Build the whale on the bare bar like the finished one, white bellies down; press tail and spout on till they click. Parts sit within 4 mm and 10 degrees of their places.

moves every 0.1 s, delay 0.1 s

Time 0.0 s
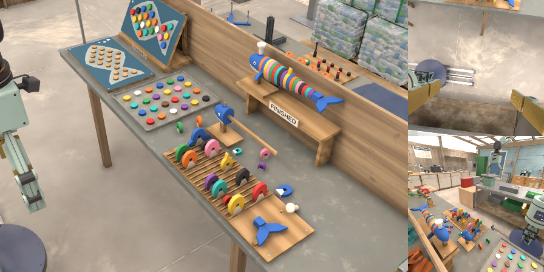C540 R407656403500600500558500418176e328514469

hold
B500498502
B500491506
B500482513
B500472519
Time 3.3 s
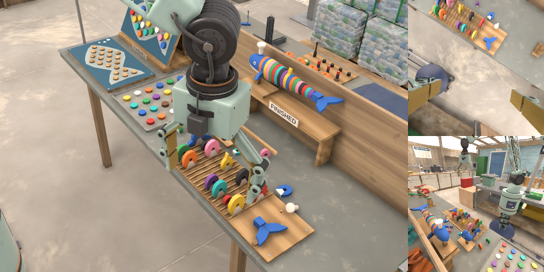C540 R503661408500600500586500448170e403514420

R495527546500519500460
R495526544501520500460
R495524541501520500460
R495522539502520500460
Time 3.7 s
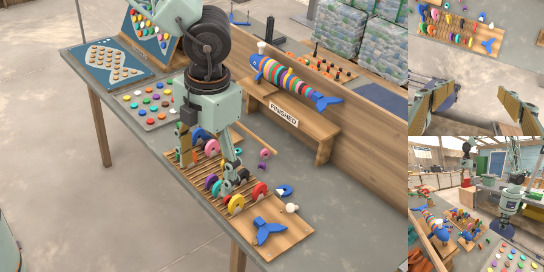C540 R500672426500600499568499426113e407515428

R495522538502520500470
R495521536501520499500
R496521535501520499500
R496520536502520500500
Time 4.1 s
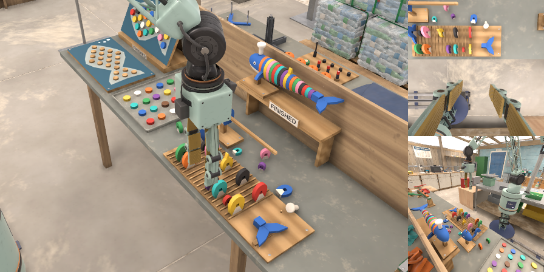C540 R498681441500600499543499410076e411517436

R496520534502520500500
R496520534501520500500
R496520534501520500500
R496520534502520500500
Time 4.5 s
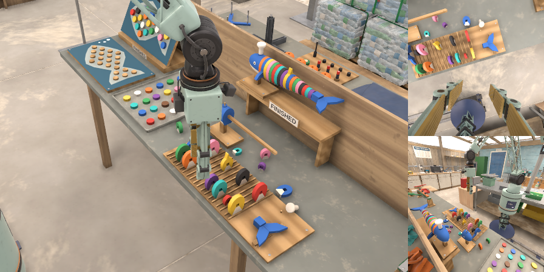C540 R497690456500600499515499401076e415520443

R495520534502520500500
R496520534501520500500
R496520534501520500500
R496520535501520499500
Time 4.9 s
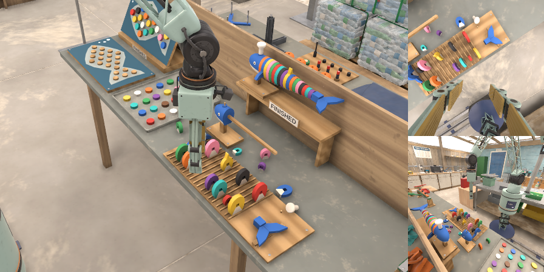C540 R495698470499600499486499401076e419524451

R496521536501520499500
R496521536501520500500
R496522537502520500500
R496523538502520500500
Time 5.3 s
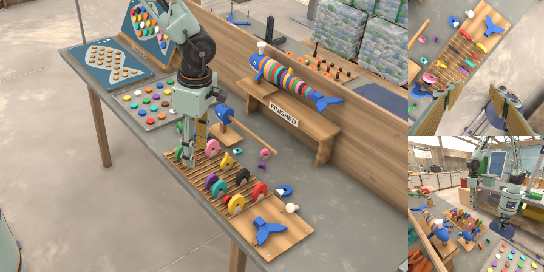C540 R493707484499600499458498409076e424529461

R495524540502520499500
R495526542501520500500
R494529544501520500500
R495531545501519500500
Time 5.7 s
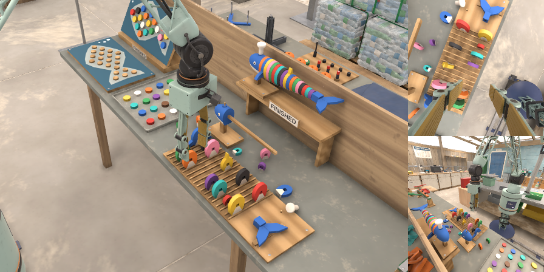C540 R491717501499600499433498425076e429536472

R495531537502516499500
R496527526502511499500
R498517512502506499500
R500507504
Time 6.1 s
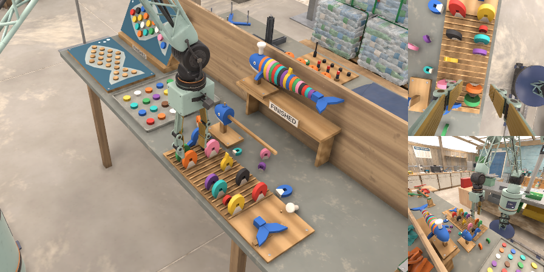C540 R489729515499600499419499441076e433545485

hold
hold
R501515500
R501528500
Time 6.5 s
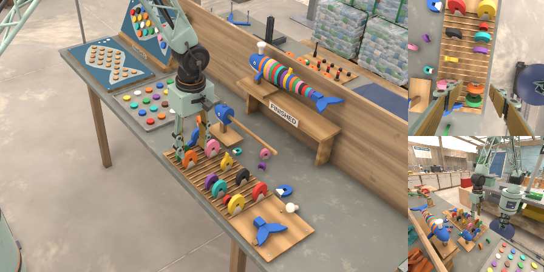C540 R490730515500600500419500441076e434545486

R501536501
R500530500
R500517500
hold
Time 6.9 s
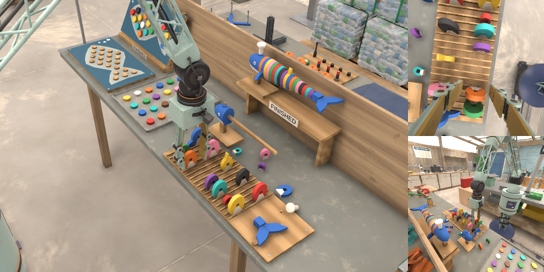C540 R490743516499600500419499441076e441554489

hold
hold
R500501500500500500460
R499500500500500500460
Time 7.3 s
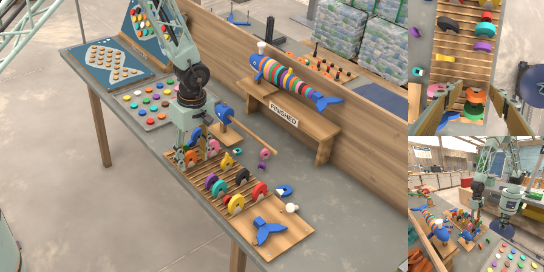C540 R490743516500600500419500441076e441554489

R500500500500500500460
hold
hold
R500500500500500500460
R500500500500500500460
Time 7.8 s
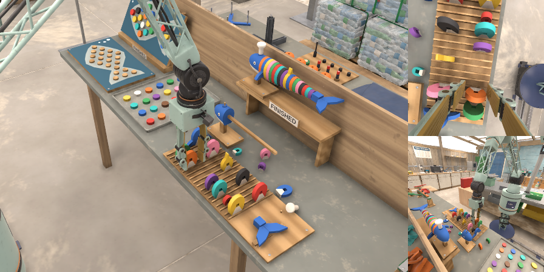C540 R490743516500600500419500441055e441555489

R500500500500500500490
R500500500500500500490
R500500500500500500490
R500497500500500500490
R501484500
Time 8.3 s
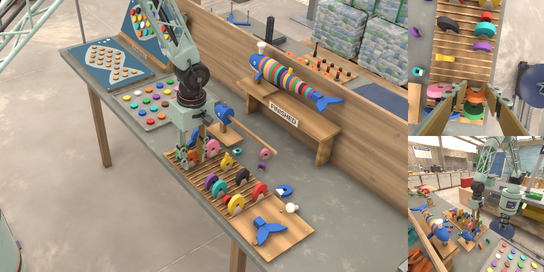C540 R490743516500600500419500441051e441555489

R504469499
R512457497
R523455496
R535460494
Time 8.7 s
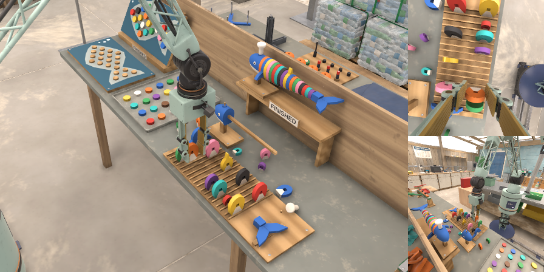C540 R492733515501600501419501441051e436548486

R544468492
R550477491
R553482491
R554485491
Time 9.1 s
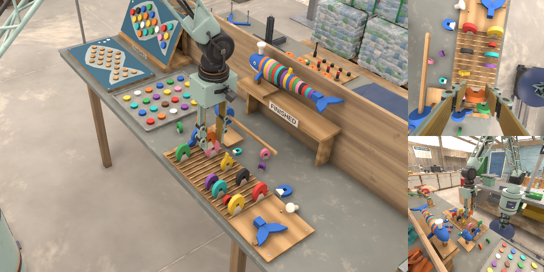C540 R508718512498600500419499441051e438546479

R555487490
R555487490
R555487490
R555488490
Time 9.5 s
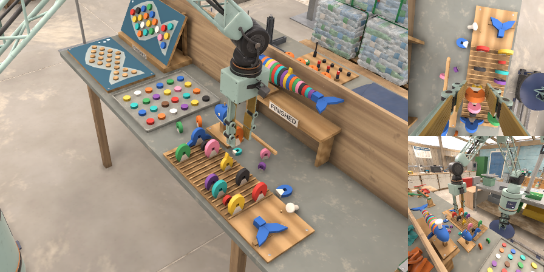C540 R530712508498600500419498441051e446553475

R554492490
R553503491
R550517492
R540534493
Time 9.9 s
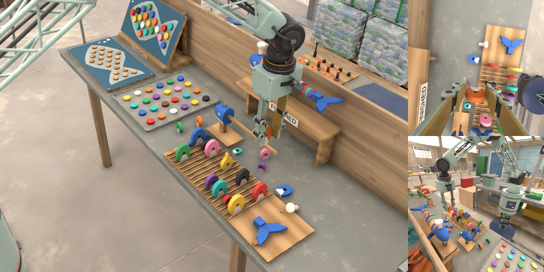C540 R552708505498600500419498441051e457564472

R527545495
R514546498
R506537499
R501521499
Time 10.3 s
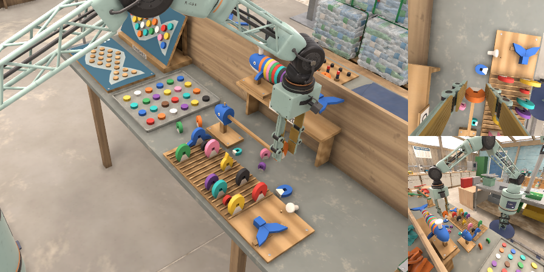C540 R564724502498600500419498441051e468580472

R500509500500500498500
hold
hold
hold
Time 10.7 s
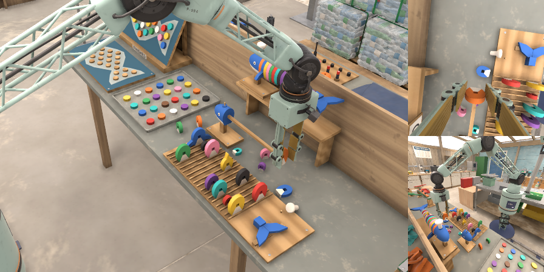C540 R564729502500600500419500441051e469582473

hold
R495501505501500502500
R491503510502500503500
R489503514
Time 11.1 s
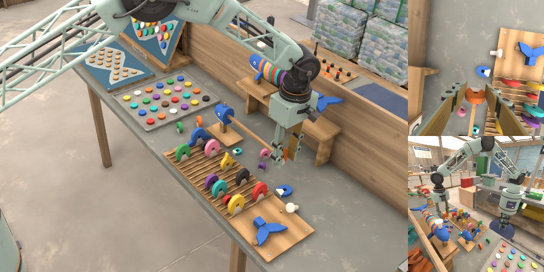C540 R564730503499600501419500441051e469582473

R488501516
R485500521
R482500525
R479500529
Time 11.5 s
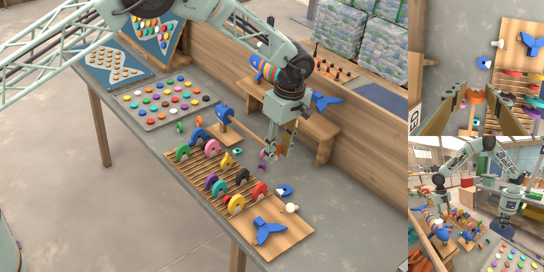C540 R558730510498600502419499441051e467581476

R477500531
R476500533
R476500533
R477500533
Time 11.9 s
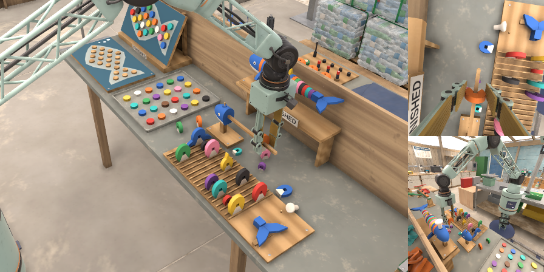C540 R549730522498600502419499441053e462578484

R477499532
R477500532
R476500532
R477500532
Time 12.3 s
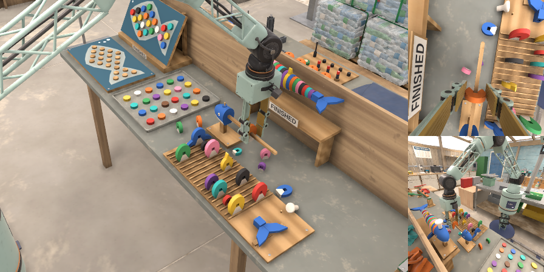C540 R540730535498600502419499441053e457575492

R477500532
R477500532
R477499532
R480499526
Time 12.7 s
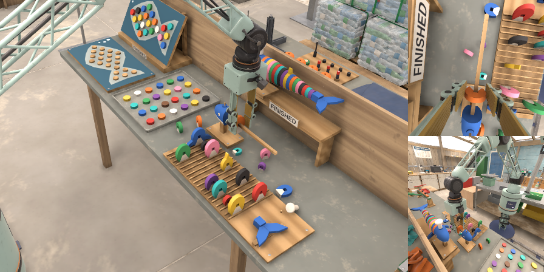C540 R530731548498600501419500441053e451574500

R486500519
R493500510
hold
R500500500
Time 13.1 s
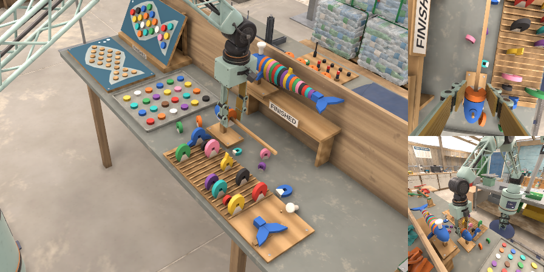C540 R524730557498600501419499441053e448573506

R500499499
hold
hold
R500499500500500500513
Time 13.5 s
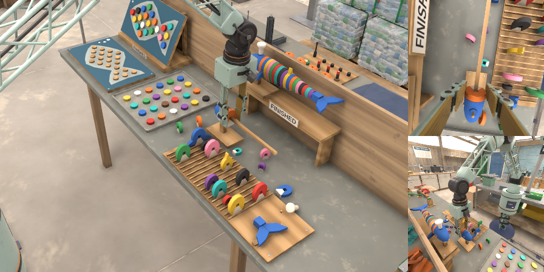C540 R524730557498600502419499441053e448573505

R500498500500500500500
hold
R500495499
R500484496
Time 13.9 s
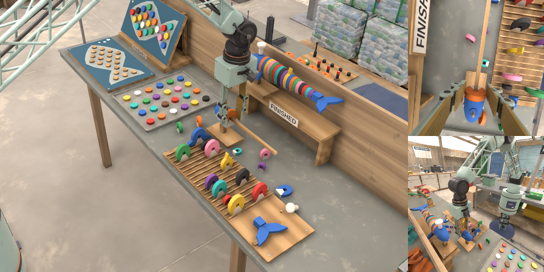C540 R524730557498600502419499441062e448573505

R501473493500501500500
R501474490500507500500
R502486489500514500500
R501496491500518500500
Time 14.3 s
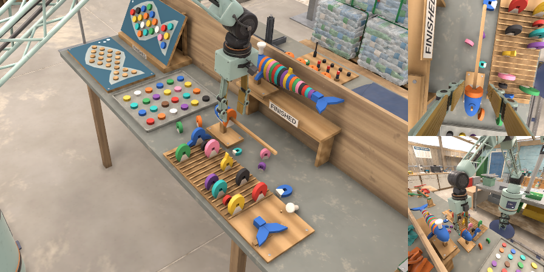C540 R525721554498600502417500444067e445567502

R501497492500519500500
R501498493500520500500
R501498494500520500500
R501499494500520499500
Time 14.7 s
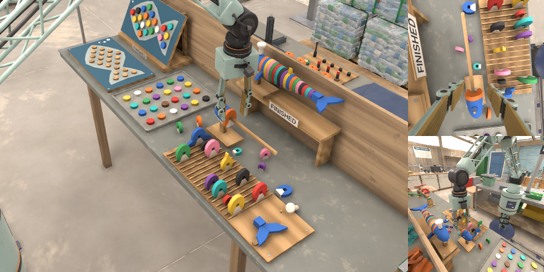C540 R525720551499600503405500469066e445565499

R501498494500519499500
R501499494500519500500
R501500495500520500500
R501500495500520500500
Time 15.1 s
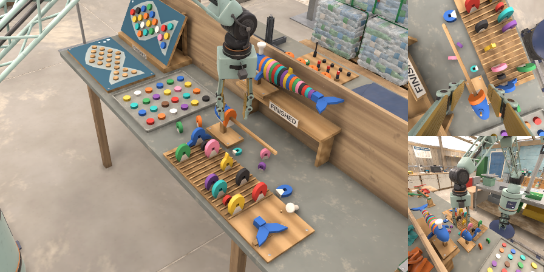C540 R525719548501600503400501496066e444563498

R500499495501519499500
R501499494501519499500
R500499494501520500500
R501500495501520500500
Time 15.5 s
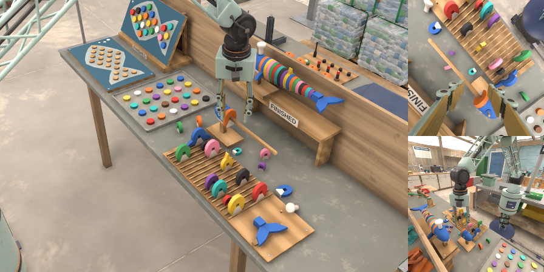C540 R526719546503600504403501525066e444561496

R501500494501519500500
R501499493500519500500
R501500493501519500500
R501501493501520500500
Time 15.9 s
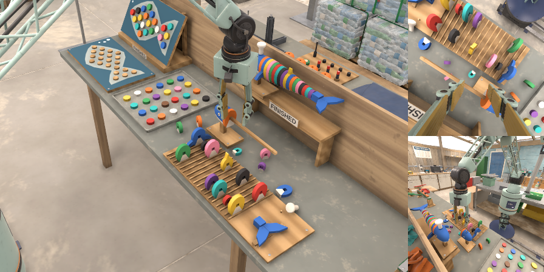C540 R526719544504600504414501551066e444560495

R501503491501519500500
R502514487501514500500
R502529485500508500500
R501545489
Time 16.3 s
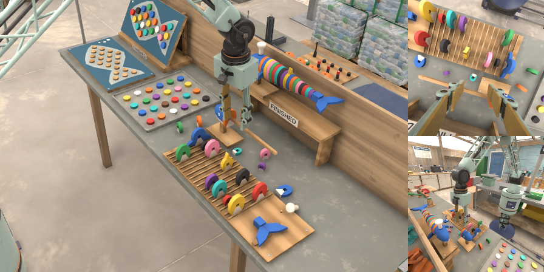C540 R527721540505600505430500572067e444559493

R501552497
R502547501500500499500
R504536503
R503519502
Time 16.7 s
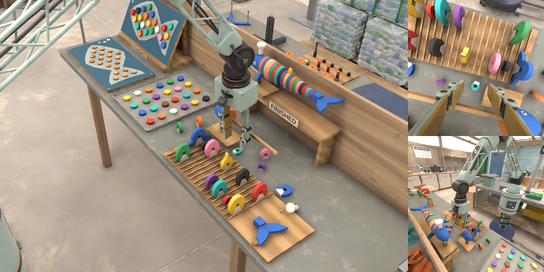C540 R527740537504600504432500574067e452570495

hold
hold
hold
R500501501500500500476
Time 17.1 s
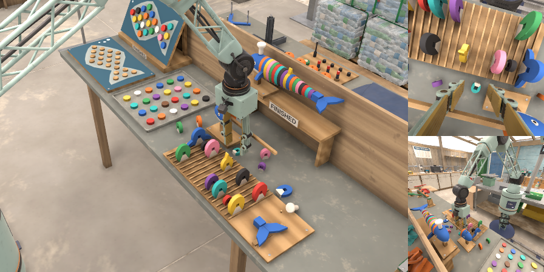C540 R528745538505600505432500574067e454574496

hold
R500500500
hold
hold
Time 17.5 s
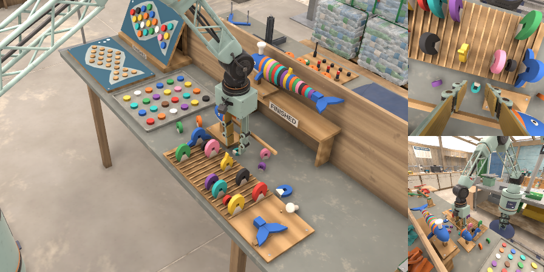C540 R528745538505600505432500574044e454574496

hold
R500502500
R501513501
R501524501500499500500
R501521501
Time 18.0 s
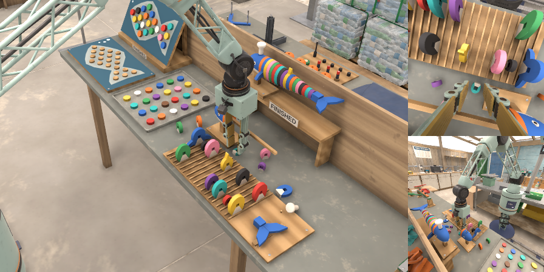C540 R528747538505600505432500574043e454575497

hold
hold
hold
hold
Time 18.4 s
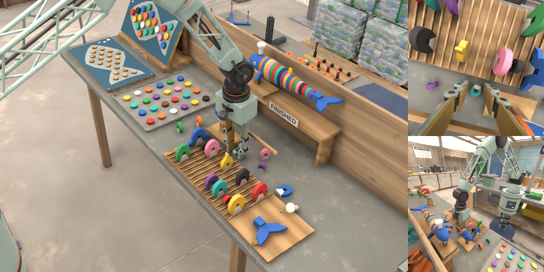C540 R528752538505600505432500573043e456578498

hold
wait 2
R500499500
hold
hold
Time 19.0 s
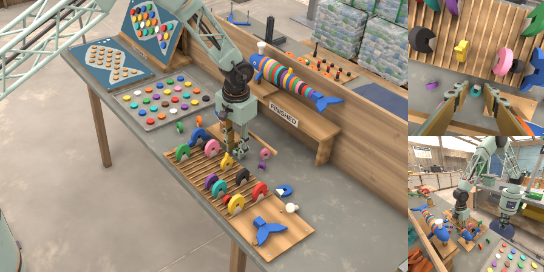C540 R528752538505600505432500573042e456578498

hold
R500500500500500500460
R500500500500500500460
R500500500500500500460
hold
R500500500500500500466
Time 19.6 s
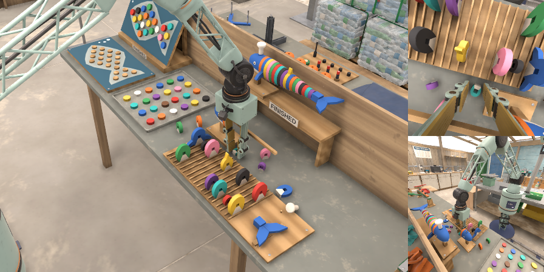C540 R528752538505600505432500573034e456578498

hold
hold
hold
R500491500
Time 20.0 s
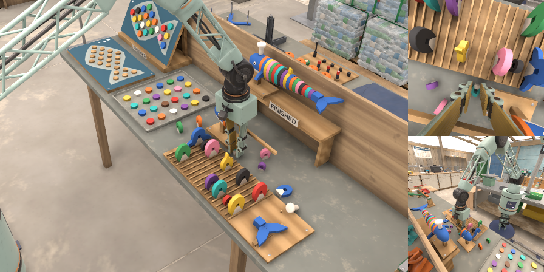C540 R528752538505600505432500573022e456578498

R500475500
R500457500
R499448500
R501444499500498501500
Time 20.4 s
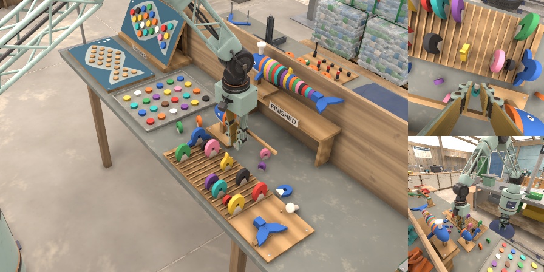C540 R528740538506600505432500573022e453572496

R504444496499495501500
R513455487499491502500
R524475475499485502500
R533493466499481502500
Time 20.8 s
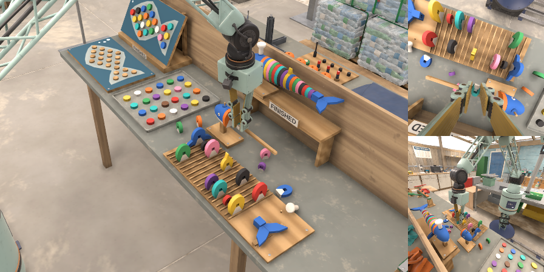C540 R531719535505600505425501566022e446560490

R533502464499480501500
R532503467499481500500
R529503469499481499500
R528503471499480499500
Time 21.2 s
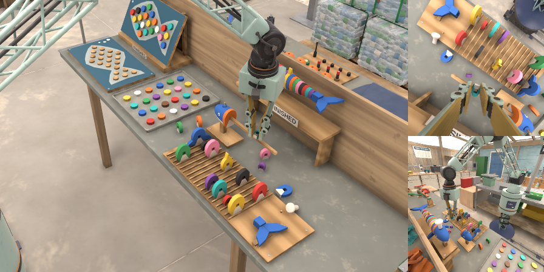C540 R545719521501600505410499543022e454565482

R526503471499480499500
R526503472499481499500
R526502473500481499500
R525501474500481499500
